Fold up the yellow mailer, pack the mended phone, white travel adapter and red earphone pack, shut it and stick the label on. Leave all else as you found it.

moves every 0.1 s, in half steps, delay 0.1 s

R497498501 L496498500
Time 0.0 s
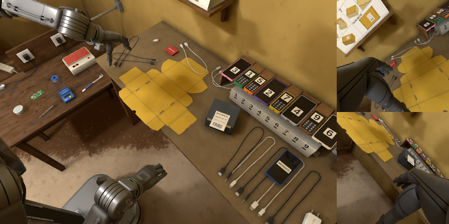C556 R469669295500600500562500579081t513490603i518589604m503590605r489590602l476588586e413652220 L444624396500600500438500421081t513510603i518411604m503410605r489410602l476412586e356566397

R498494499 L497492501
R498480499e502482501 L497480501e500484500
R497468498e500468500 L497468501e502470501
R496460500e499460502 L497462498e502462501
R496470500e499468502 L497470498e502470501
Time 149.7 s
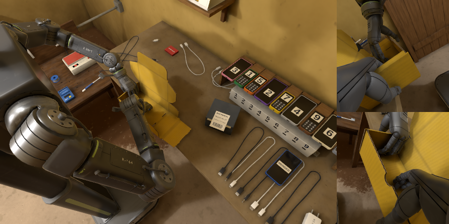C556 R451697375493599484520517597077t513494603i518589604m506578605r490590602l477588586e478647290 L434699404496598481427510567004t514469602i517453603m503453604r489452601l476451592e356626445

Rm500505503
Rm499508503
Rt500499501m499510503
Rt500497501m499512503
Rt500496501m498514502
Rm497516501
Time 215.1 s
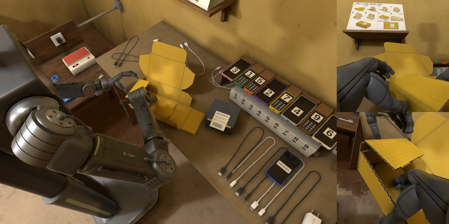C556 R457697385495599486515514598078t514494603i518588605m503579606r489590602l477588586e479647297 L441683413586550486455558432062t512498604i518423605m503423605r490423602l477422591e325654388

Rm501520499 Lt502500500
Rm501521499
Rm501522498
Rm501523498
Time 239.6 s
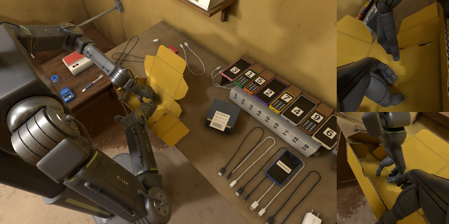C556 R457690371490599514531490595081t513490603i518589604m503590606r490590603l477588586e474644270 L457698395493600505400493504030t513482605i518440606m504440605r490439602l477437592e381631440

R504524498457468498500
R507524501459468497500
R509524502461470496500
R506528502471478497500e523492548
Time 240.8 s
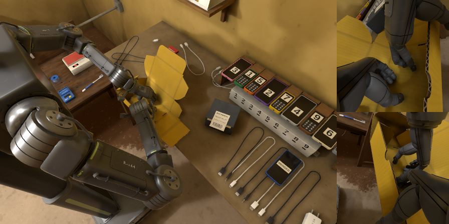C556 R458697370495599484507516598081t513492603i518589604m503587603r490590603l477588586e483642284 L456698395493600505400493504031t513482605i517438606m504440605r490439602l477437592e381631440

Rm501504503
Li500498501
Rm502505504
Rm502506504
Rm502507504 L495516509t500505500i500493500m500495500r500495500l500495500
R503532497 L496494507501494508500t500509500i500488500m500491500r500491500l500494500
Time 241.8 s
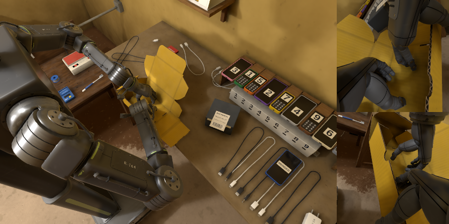C556 R458697370496599486507514599081t513493603i518589604m504585606r490590603l477588586e483642283 L455695395490599505400490501050t512490605i517425605m504431605r490431602l477430592e381629441

Rm501513500 L479390516486500504500i500506500
Rm501513500 L466394537475502505500
Rm501514500 L451404558466502506500
L440416575458498504500
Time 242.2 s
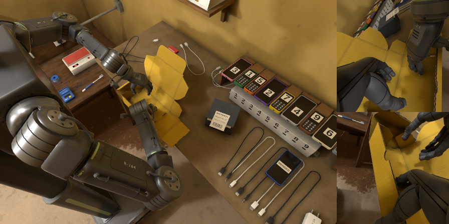C556 R458697370496599486507514599081t513493603i518589604m504586606r490590603l477588586e483642283 L452678397489599498401489501048t513491605i517430605m504431605r490430602l477428592e377620447

Rm501515499 L438438581454492498500
L442464579454482493500
Rm501516499 L447486576456474487500
Rt499501500m501517498 L451502571458470485500
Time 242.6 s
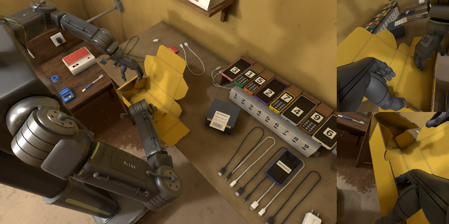C556 R458697370496599486507514599081t513493603i518589604m504586606r490590603l477588586e483642283 L443667407489596476401489500048t513491605i517430605m504431605r490430602l477428592e358610452

L451508568460468485500
Rm501517498 L452512567460468485500
Rm501517498 L453512565462466484500
L453512565462466484500
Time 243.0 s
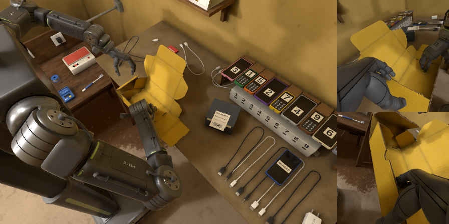C556 R458697370496599486507515599081t513494603i518589604m503586605r490590603l477588586e483642283 L434667417504588452401496484048t513491605i517430605m504431605r490430602l477428592e338605449

Rm501518498 L456514565462466484500
L461520562462464484500
L472530552464462483500
L488546539470460483500
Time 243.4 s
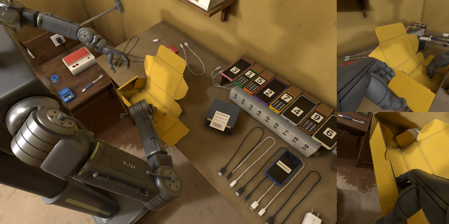C556 R458697370495599485507515599081t513494603i518589604m503587604r490590603l477588586e483642283 L428668425520576439405500469048t513491605i517430605m504431605r490430602l477428592e330604447

L499560526473458483500
L507572516474456484500
L510576513474454484500e473608438
L509580511476454485500e470624417
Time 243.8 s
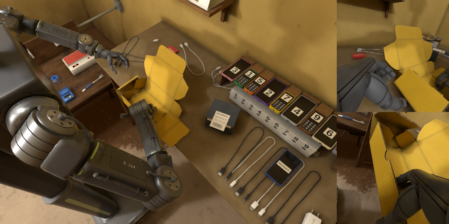C556 R458697370495599485507515599081t513494603i518589604m503587604r490590603l477588586e483642283 L427675429540563434414502450048t513491605i517430605m504431605r490430602l477428592e327611443

L509578505477456486500e473628402
Rt500500501 L514574493482458487500e482620397
L522566480485464490500e495604407
Rm502518498 L532554464491474495500e506582424
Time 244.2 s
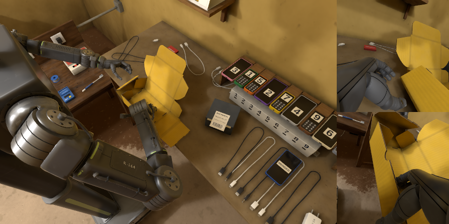C556 R458697370496599485507515599081t513493603i518589604m503587604r490590603l477588586e483642283 L429687429562550439429501429048t513491605i517430605m504431605r490430602l477428592e323633426

Rt501501500 L534538463494482498500e511558447
L525522474498490499500e510532469
Le506516487
hold
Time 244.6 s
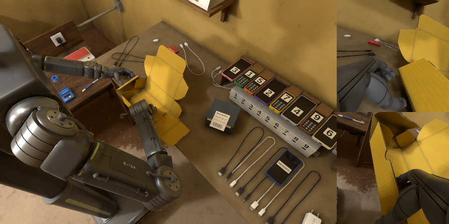C556 R458697370495599485507515599081t514494604i518589604m503587604r490590603l477588586e483642283 L433692425568547444437500423048t513491605i517430605m504431605r490430602l477428592e324640420

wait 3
L505504504
hold
Rt499501501
Rm502517499
Rt499501500
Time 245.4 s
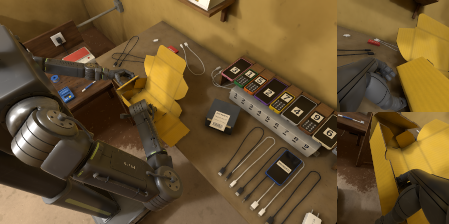C556 R458697370495599485507515599081t513493604i518589604m503587604r490590603l477588586e483642283 L434693424569547445437501422048t513491605i517430605m504431605r490430602l477428592e324641419

Rt499500500
R501532498485500506500
hold
hold
Rm501517499
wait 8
Rm502517499
Le500502494
Le497506487
Le497512479
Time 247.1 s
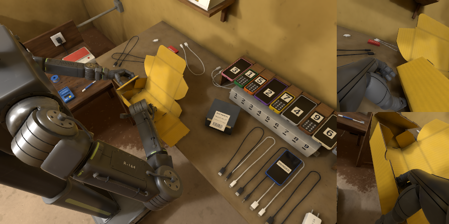C556 R458697370495599485507515599081t513493604i518589604m503587604r490590603l477588586e483642283 L434693424569547445437501422048t513491605i517430605m504431605r490430602l477428592e324641419

Le496518471
Le497524461
Le498534446
Le503544424
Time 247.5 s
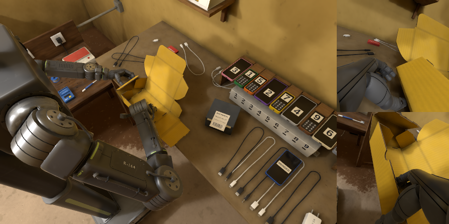C556 R458697370495599485507515599081t513493604i518589604m503587604r490590603l477588586e483642283 L434693424569547445437501422048t513491605i517430605m504431605r490430602l477428592e324643415

Le511554405
Le514544418
hold
hold
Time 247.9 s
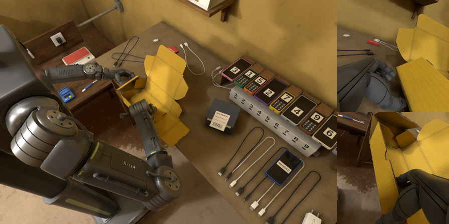C556 R458697370495599485507515599081t513493604i518589604m503587605r490590603l477588586e483642283 L434693424569547445437501422048t513491605i517430605m504431605r490430602l477428592e325651401

hold
Rt500500499
Rm502517498
hold
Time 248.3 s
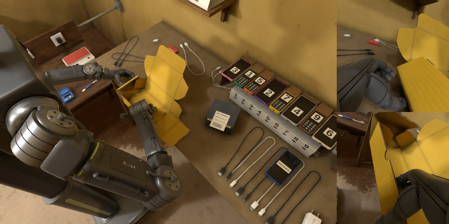C556 R458697370495599485507515599081t513493603i518589604m503587605r490590603l477588586e483642283 L434693424569547445437501422048t513491605i517430605m504431605r490430602l477428592e325652400

Lt500501500i500499500m500498500r500498500l500499500
L511502509499502502500t500507500i500493500m500493500r500493500l500496499
L523500516499504502500r500493500
L533498523499506502500
L538496526
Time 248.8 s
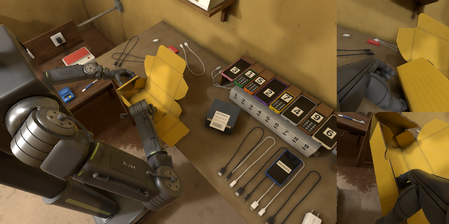C556 R458697370495599485507515599081t513493603i518589604m503587604r490590603l477588586e483642283 L435693425568547444436500423060t512497605i517424605m504425605r490424602l477425591e328652402

L542494527499506502500
Rm501516499 L544496529499510502500
L548498527499520502500t501500500
L552498522500532500500
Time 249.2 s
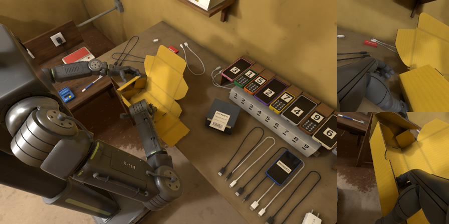C556 R458697370495599485507515599081t513493603i518589604m503587604r490590603l477588586e483642283 L440692428566547442434500425062t512498605i517424605m504424605r490423602l477424591e332653406

L548498514500544500500
L542498506498550499500t501499500
L533498499498552499500
Rm502516500 L525500492500552500500
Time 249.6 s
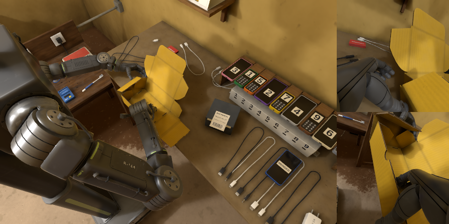C556 R458697370495599485507515599081t513493603i518589604m503587604r490590603l477588586e483642283 L447691429553547429420500440062t512499604i517424605m504424605r490423602l477424591e343654412

Rm502515500 L520500488500550500500
L516500484500550500500t502499500
L505500481499538502500
L492500478
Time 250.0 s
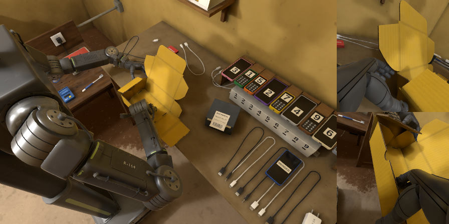C556 R458697370495599485507515599081t513493603i518589604m503586605r490590603l477588586e483642283 L449691427532547417407500464062t512498604i517424605m504424605r490423602l477424591e354653418

L478500476
Rm501517499 L472498474500504500500
L471498473500500500500
L471500473498498499500
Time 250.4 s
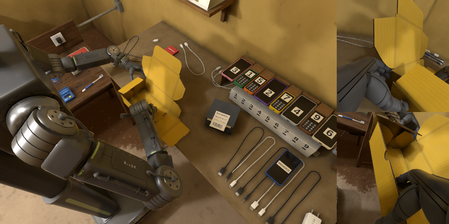C556 R458697370495599485507515599081t513493603i518589604m504586605r490590603l477588586e483642283 L447690423523547415404500474062t513497604i517422605m504424605r490423602l477424591e353653419

L478500476496486499500i500503500
L490500481491472498500
L499500483490460497500
L504500485490452497500t500501500i500504501
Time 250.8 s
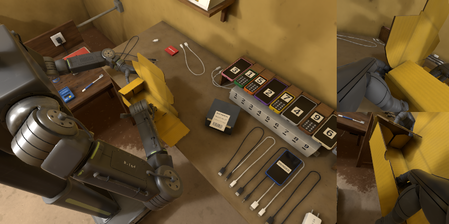C556 R458697370495599485507515599081t513493603i518589604m504586605r490590603l477588586e483642283 L443690419528546416405500468062t513497604i518422605m504424605r490423602l477424591e346653415

L505500488491460498500
Rt499501501m501517499 L505500494494474498500
L504502498m499500500
Rt499501500m501517498 Li501503500
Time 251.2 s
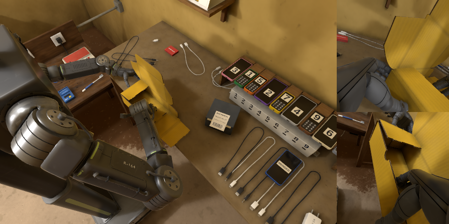C556 R458697370495599485507515599081t513493603i518589604m503586605r490590603l477588586e483642283 L443689417547541422414500448062t511498604i517423606m504423605r490423602l477424591e339655408

Rm501518498 Lt503500501
hold
Lm501500500
Li500502500
Lt502499500m500501500r500503500
Rm502517499 Lt502493500i499505500m500502500r500506500l500503501
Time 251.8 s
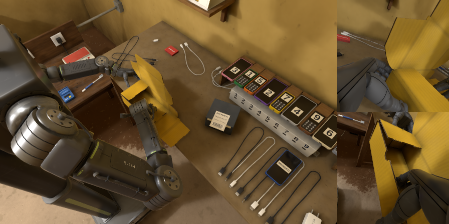C556 R458697370495599485507515599081t513494603i518589604m503587604r490590603l477588586e483642283 L443689417548541422415500448062t511498605i518424605m504423605r490423602l477424591e339655408

Lt502486500i499508500m500504500
L504504498500494500500t502485500
L503502500500484500500t502489500i500507500l500502500
L500502500500474500500t502493500i500505500r500501500l500502500
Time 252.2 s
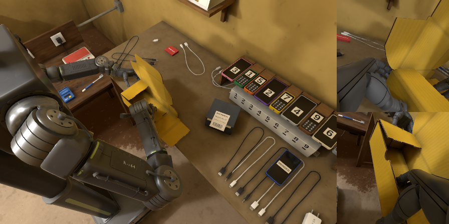C556 R458697370495599485507515599081t513494603i518589604m503586604r490590603l477588586e483642283 L443689417548541423415500447060t510497605i517425605m503425605r490428602l477427592e339655408

Rt500500501 L499502502500466500500t503495500i500504500r500501500
L496504502500462500500t503496501m500502500
Rt501500500 L497504500498460499500t503497501i500502501
L498502499498464499500t503498501
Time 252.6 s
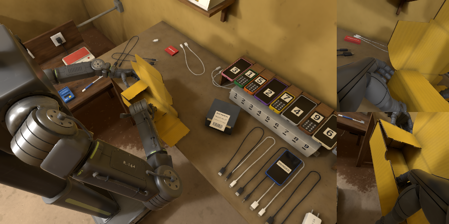C556 R458697370495599485507515599081t513492603i518589604m503587604r490590603l477588586e483642283 L442689418560541431425500434059t509497604i518425605m504426605r490429602l477429592e334655404

L503502497498474499500i500502500l500501500
Rt500501500 Lt504501500i500497500m500497500r500494500l500495499
Lt506502500
Rm503517499 Lt507502500i500497500
